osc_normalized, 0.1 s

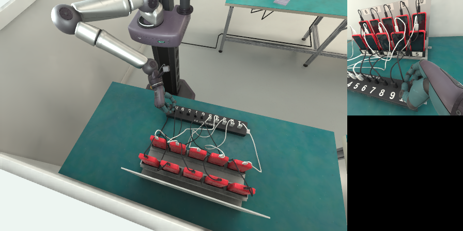R 432 230 59, 3 70 -71, 100 -5 0, 0, tips 19 39 105, 19 56 108, 6 44 74, -10 40 66, -21 39 59. Base. Camera 796 372 754, -42 -18 -89, -28 96 -6

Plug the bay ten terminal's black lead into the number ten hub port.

[-0.001, 0.001, -0.008, 0.000, 0.000, 0.000, 1.00, 0.000, 0.000, 0.000, 0.000, 0.000, 0.000, 0.000, 0.000, 0.000, 0.000, 0.000, 0.000, 0.000, 0.000, 0.000, 0.000, 0.000, 0.000]
